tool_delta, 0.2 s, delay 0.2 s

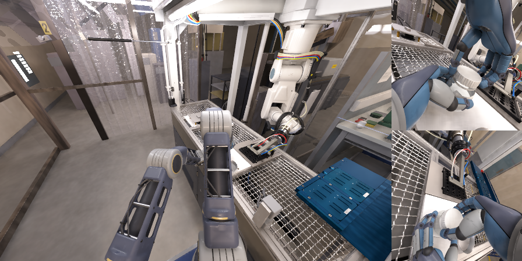R 199 557 643, 0 100 0, 97 0 -23, 47, tips 14 8 105, 18 67 106, 3 68 105, -10 63 102. L 197 597 640, 97 26 0, 0 0 -100, 55, tips 13 -6 104, 19 -74 105, 3 -75 105, -10 -74 102. Camera 660, 0 56 83, 100 0 0

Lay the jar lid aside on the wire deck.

R499498499500499412485t500517498i499489498m500493499r500498500 L500500500500500500485t503454486i499527495m500513498r500506500
